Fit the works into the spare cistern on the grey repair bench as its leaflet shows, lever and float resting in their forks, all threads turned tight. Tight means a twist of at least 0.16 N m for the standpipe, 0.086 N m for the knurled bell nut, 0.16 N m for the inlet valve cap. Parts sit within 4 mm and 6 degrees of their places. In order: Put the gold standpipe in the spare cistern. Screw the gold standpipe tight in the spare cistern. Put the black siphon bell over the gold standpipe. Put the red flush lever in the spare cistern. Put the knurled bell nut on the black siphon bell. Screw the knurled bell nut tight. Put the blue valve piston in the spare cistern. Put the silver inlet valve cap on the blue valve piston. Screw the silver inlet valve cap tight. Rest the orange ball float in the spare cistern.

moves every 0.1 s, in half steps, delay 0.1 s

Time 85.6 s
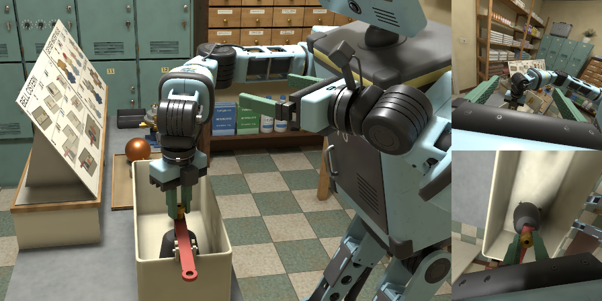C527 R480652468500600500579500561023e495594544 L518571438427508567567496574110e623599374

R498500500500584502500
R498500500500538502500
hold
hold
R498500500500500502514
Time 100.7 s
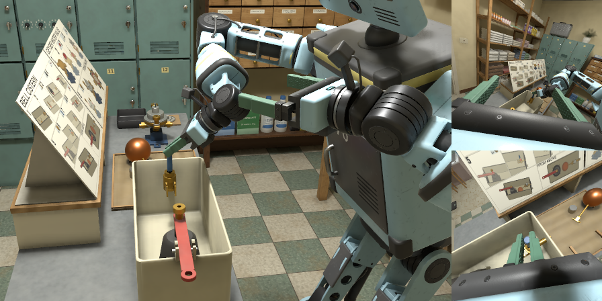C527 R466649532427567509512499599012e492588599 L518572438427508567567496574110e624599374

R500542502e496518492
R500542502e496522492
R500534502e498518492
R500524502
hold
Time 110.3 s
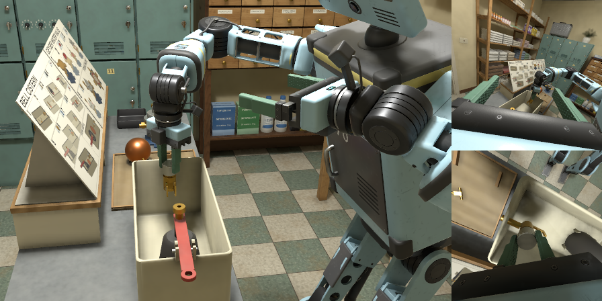C527 R467660531500600500572500430035e493591603 L518572438427508567567496574110e623599374

R498506500500620500500
R498506500502620500500e500494496
R498506500502620500500
R498506500502618500500
R498506500502620500500
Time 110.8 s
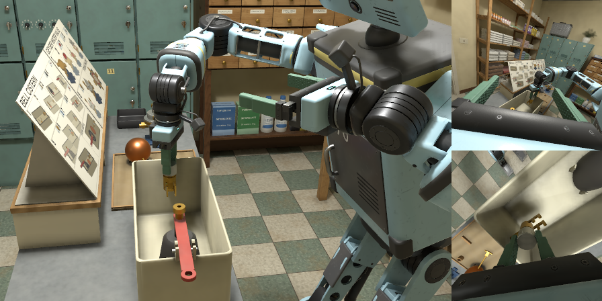C527 R467660531500600500470500404035e493589602 L518571438427508567567496574110e623599374

R498506500502620500500e500492496
R498506500502620500500
R498506500502620500500
R498506500502620500500
R498506500502620500500e500490496
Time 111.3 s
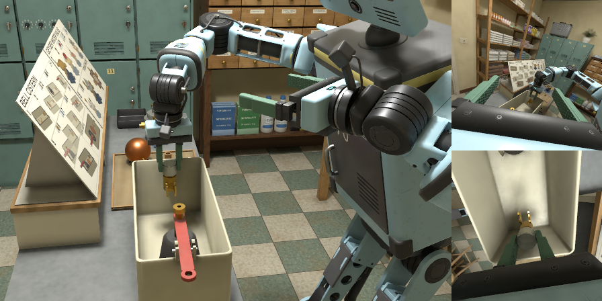C527 R467660531500600499401500484035e493588602 L518572438427508567567496574110e623599374

R498506500502620500500
R498506500502620500500
R500506500502620500500
R500506500502620500500e500490494
R500506500502620498500
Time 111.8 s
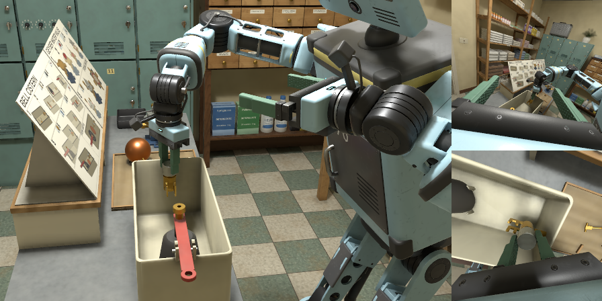C527 R467660531500600500441500581035e493586602 L518572438427508567567496574110e623599374

R500506500502620498500
R500506500502620500500e500492494
R500506500502618500500
R500506500502620500500
R500506500502620500500e500490492
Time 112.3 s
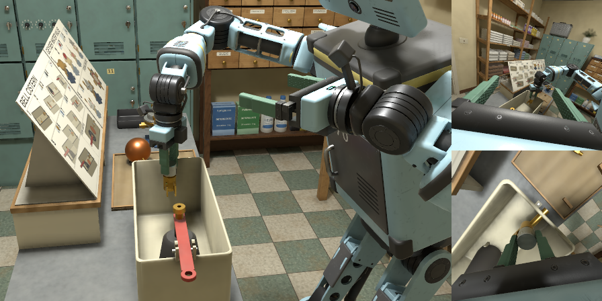C527 R467660531500600500536500593035e493584601 L518571438427508567567496574110e623599374

R500506500502620500500
R500506500502620500500
R500506500502612500500
R500506500502570498500e500492492
R500506500502526498500
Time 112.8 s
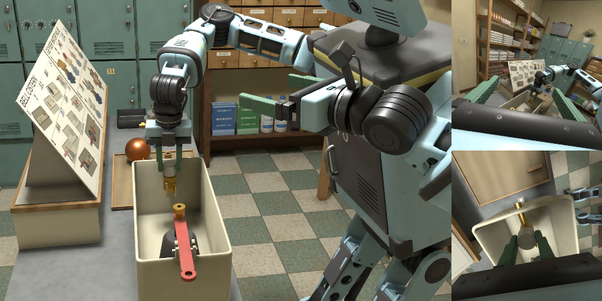C527 R467661531500600500600500505035e493581600 L518571438427508567567496574110e623599374

hold
hold
R500506500500502498513
hold
hold
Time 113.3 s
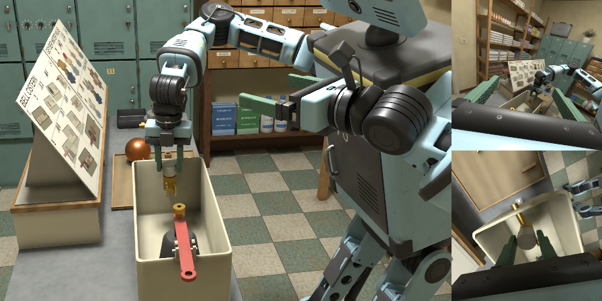C527 R467661531500600500600500500047e493580600 L518572438427508567567496574110e623599374

hold
R500500500500492500500
R500500500500450500500
R500500500500406500500
R500500500500384500500
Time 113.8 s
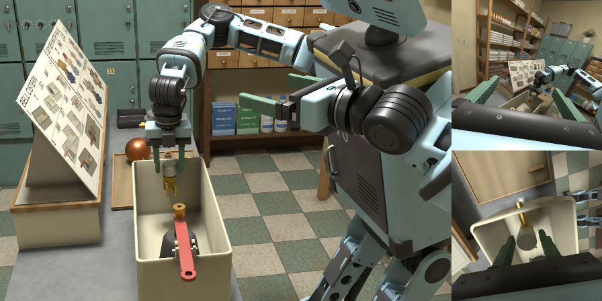C527 R467661531501600500597499525048e493581599 L518571438427508567567496574110e623599374

R500500500500380500500e500504504
R500500500500380500500
R500500500498380500500
R500502500498382498500
R500502500500384498500e500504502
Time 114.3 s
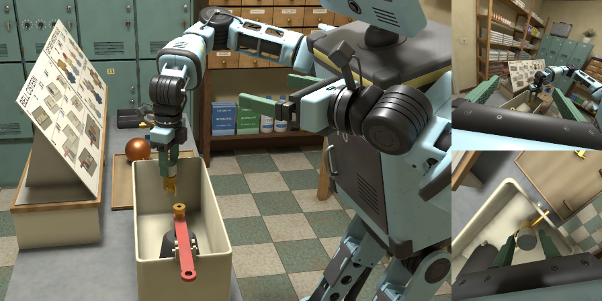C527 R467661531500600500520500598048e493584601 L518572438427508567567496574110e623599374

R500500500500388500500
R500498500500386500500
R500502500500386500500
R498502500498386500500e500506502
R500500502498386498500
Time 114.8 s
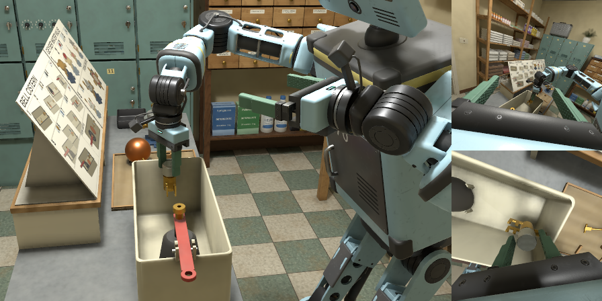C527 R467661531500600501424500565048e493586601 L518572438427508567567496574110e623599374

R500498500500386498500
R500502500500388500500
R500502498498386500500e500502502
R500500500498386500500
R500498500500386500500
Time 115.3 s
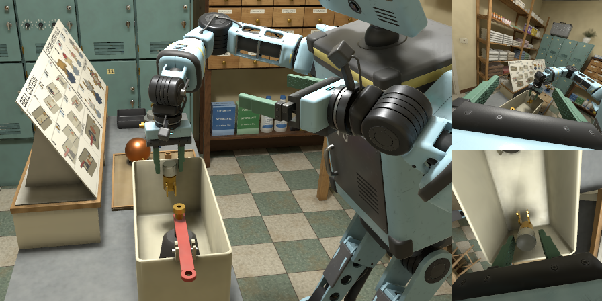C527 R467661531500600500406500465048e493588602 L518572438427508567567496574110e623599374

R500502500500386500500
R500500500500386498500e500502500
R500500500500386498500
R500500500500386500500
R500502500500400500474
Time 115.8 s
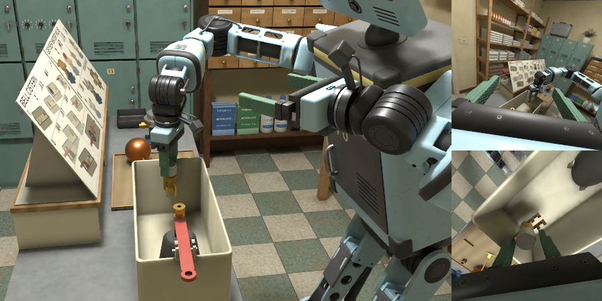C527 R467661531500600500486500401048e493589602 L518571438427508567567496574110e624599374

R500500500500444500500
R500500500500482500500
hold
R500500500500514500500
R500500500500558500500e500490498
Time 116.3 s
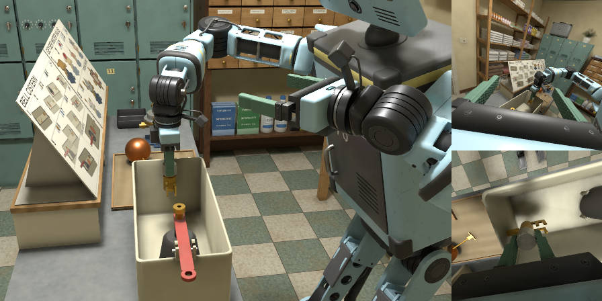C527 R467661531500600500522500402035e493590602 L518572438427508567567496574110e624599374

R500500500500596500500
R500500500500612500500
R500500500500614500500
R500500500502614500500e500492496
R500500500502614500500
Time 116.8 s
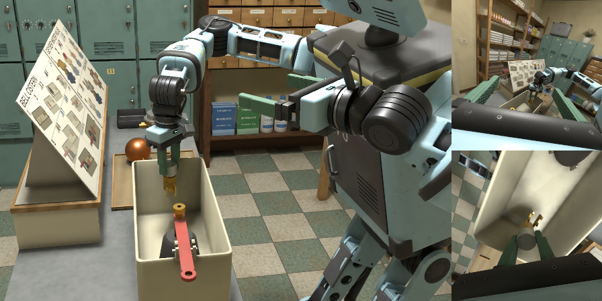C527 R467661531501600500435500424035e493589602 L518572438427508567567496574110e623599374

R500500500502614500500
R500500498502614500500e500492496
R500500498502614500500
R500500498502614500500
R498500498502614500500e500492496
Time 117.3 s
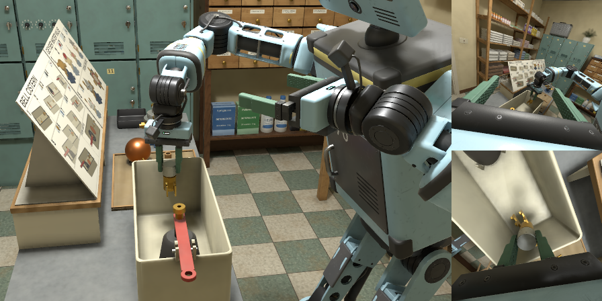C527 R467661531500600500402500520035e493587602 L518571438427508567567496574110e623599374

R498500498502614500500
R498500498502614502500
R498500498502614502500e500490496
R498500500502614502500
R498500500502614502500
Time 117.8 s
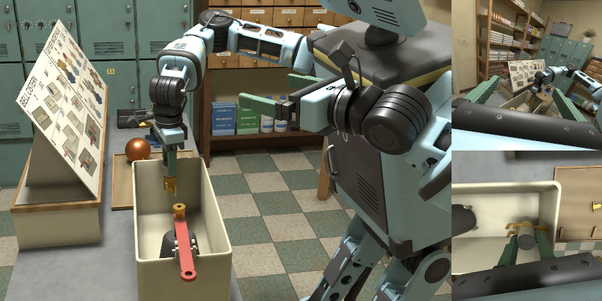C527 R467661531501600500470500595035e493586601 L518572438427508567567496574110e623599374

R498500500502614500500e500490492
R498500500502614500500
R498500500502616500500
R498500500504618500500e500488492
R498500500504620500500
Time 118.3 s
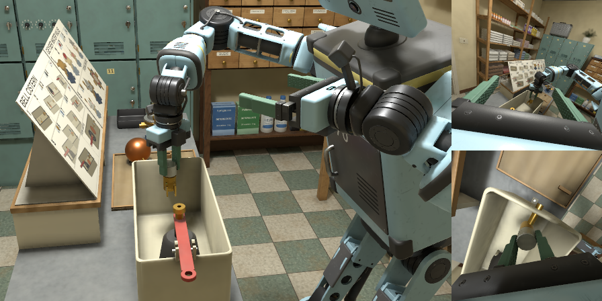C527 R467662531500600499570500572035e493584601 L518572438427508567567496574110e623599374

R498500502502620500500
R498500502502602500500e502488494
R498500502502554498500
hold
R498500502500502500500
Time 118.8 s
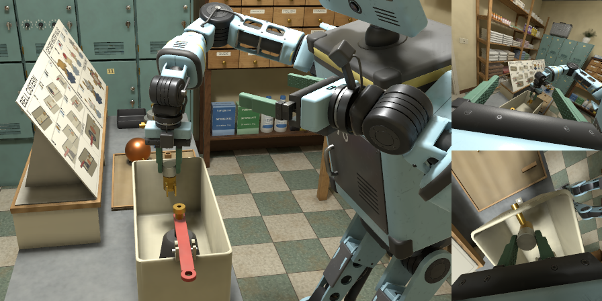C527 R467662531500600500600500500035e493581599 L518571438427508567567496574110e624599374

hold
hold
R498500502500500500514
hold
hold
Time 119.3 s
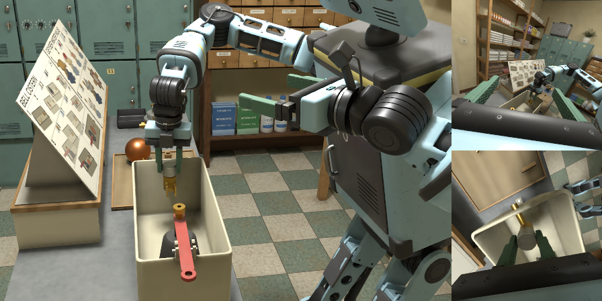C527 R467662531500600500600500499045e493581599 L518572438427508567567496574110e623599374

hold
R502500500500480498500
R502500500500434498500
R500500500500398500500
R500500500500384500500e498508500
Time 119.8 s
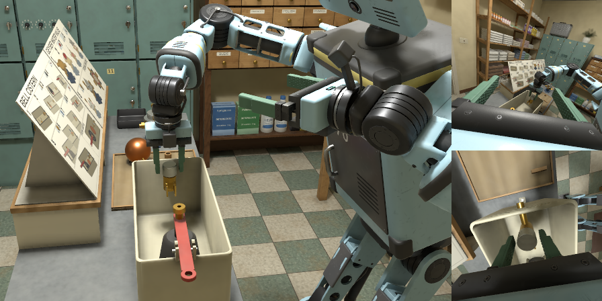C527 R467662531501600500595499531049e493582600 L518572438427508567567496574110e623599374

R500500500500380500500
R500500498498380500500
R500500498498380500500e500506502
R500502500500382500500
R500500500500386500500
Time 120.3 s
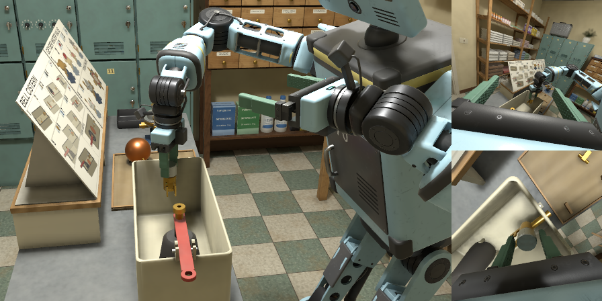C527 R467662531500600500514500599049e493585601 L518571438427508567567496574110e623599374

R500502500500386498500
R500500500500386498500e500504502
R500500500498386500500
R500498500498386500500
R500500502500388500500
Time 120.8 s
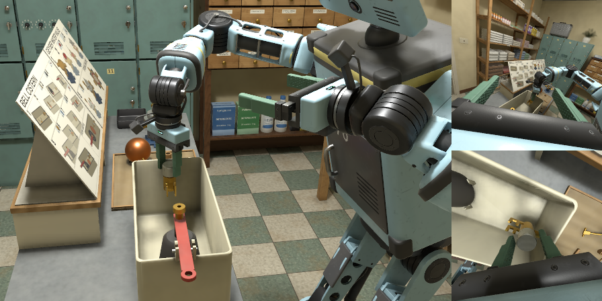C527 R467662531500600500420500560049e493586601 L518571438427508567567496574110e624599374

R500500500500386500500e500500502
R500502500500386498500
R500500500500386498500
R500498500498386500500
R500500500498386500500e500502502
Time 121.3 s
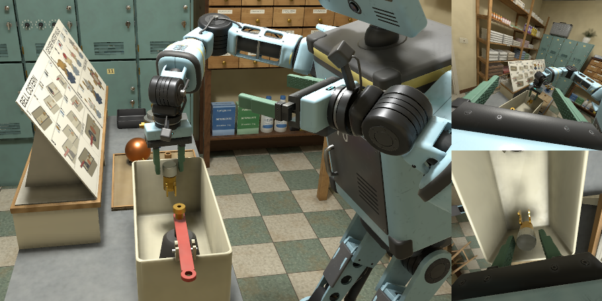C527 R467662531500600501409501459049e493588602 L518572438427508567567496574110e623599374

R500500500500386500500
R500500498500388500500
R500500500500388498500
R500500502500386498500e500502500
R500500500500410500474
